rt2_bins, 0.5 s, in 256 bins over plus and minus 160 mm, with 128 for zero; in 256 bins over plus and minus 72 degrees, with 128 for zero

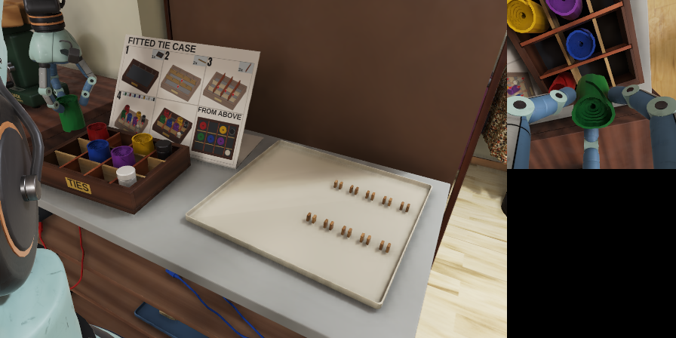R 428 474 167, 0 -1 -100, -70 71 0, 41, tips 0 -28 146, 25 15 147, -25 14 146. Base. Camera -65 -249 488, 75 40 -53, 48 -88 1

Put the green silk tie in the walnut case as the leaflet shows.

0 127 133 101 128 128 131 185 128 128 128 128 128 128 128 128 128 128 128 128
